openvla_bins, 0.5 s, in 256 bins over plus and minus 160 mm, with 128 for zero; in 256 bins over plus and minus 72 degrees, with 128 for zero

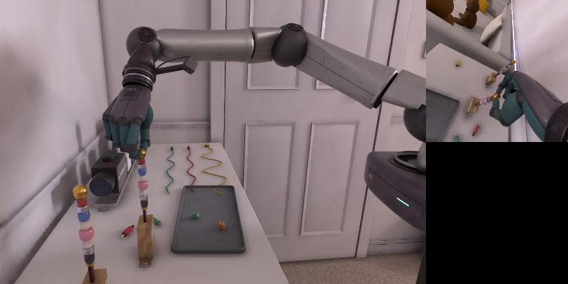R -142 29 557, 0 96 29, -12 28 -95, 5, tips 18 32 106, 19 61 107, 7 44 70, -10 41 62, -21 40 57. Base. Camera 401, 0 -96 -28

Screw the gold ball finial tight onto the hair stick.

129 129 130 128 221 156 0 127 124 130 127 132 130 128 128 125 128 129 125 127 129 126 128 128 128
